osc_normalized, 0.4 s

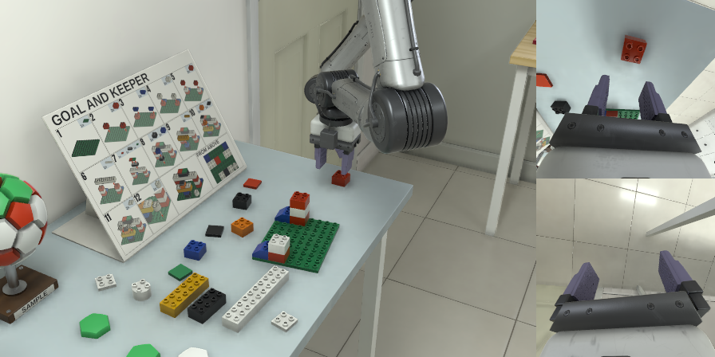R -101 -195 684, -37 36 -85, 37 90 22, 94. L 30 123 818, 0 0 -100, -79 61 0, 48. Base. Camera 393 1302 1492, -16 -85 -50, -98 19 -1

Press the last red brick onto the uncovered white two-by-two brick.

[0.000, 0.000, 0.000, 0.000, 0.000, 0.000, -1.00, -0.141, -0.158, -0.110, 0.001, 0.000, -0.045, -0.01, 0.000, 0.000, 0.000]
